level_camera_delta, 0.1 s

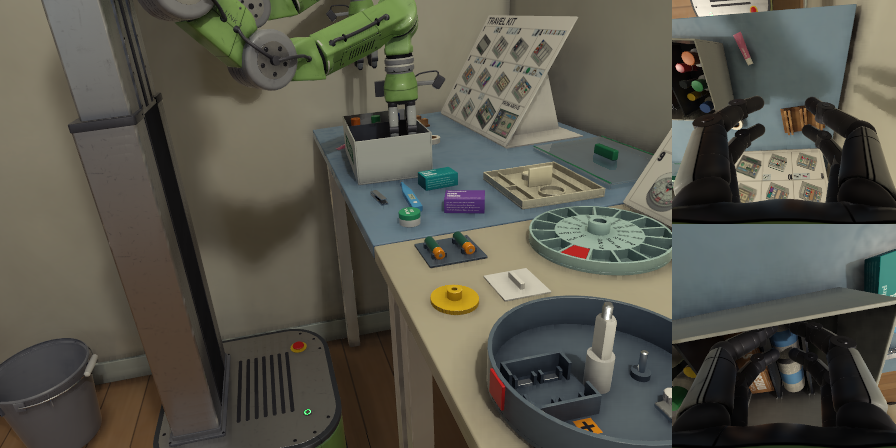R 116 292 1038, 0 100 0, -8 0 -100, 12, tips 19 -14 147, 18 14 147, -18 13 146, -18 -13 146. L 62 152 1347, 0 100 -1, -7 1 100, 45, tips 19 30 147, 18 -30 146, -18 -31 146, -18 31 147. Base. Camera 1147, -4 41 91, 99 11 0

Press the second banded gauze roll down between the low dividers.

R499504499500501500499t499502500i500502501m500497500r500500501 L500500500500500500499t500500500i500500500m500500500r500500500
